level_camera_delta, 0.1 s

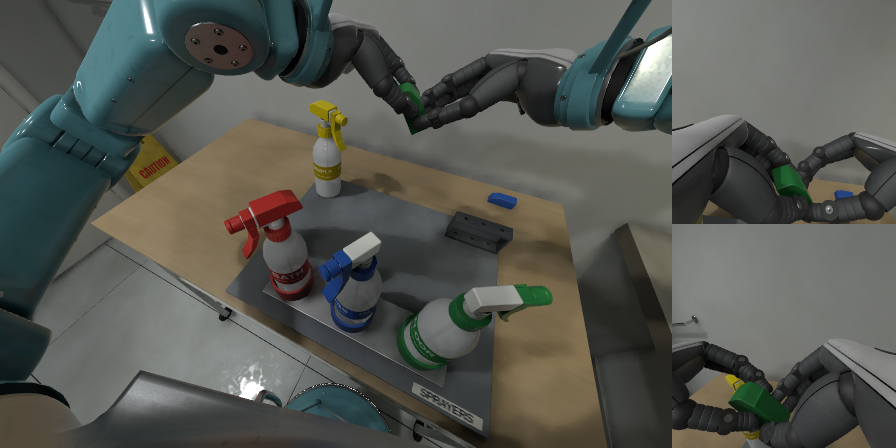R 117 139 297, -79 56 24, 27 -3 96, 20, tips 14 26 124, 21 60 126, 4 61 125. L 92 126 300, 79 61 -7, -11 4 -99, 20, tips 15 -28 124, 21 -63 126, 4 -64 125. Base. Camera 1259, 0 78 62, 100 0 0

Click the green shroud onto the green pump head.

R500500500499501500501t500499500i500501500m500501500 L500500500500500500485t501481494i499514496m500505498 B500500500
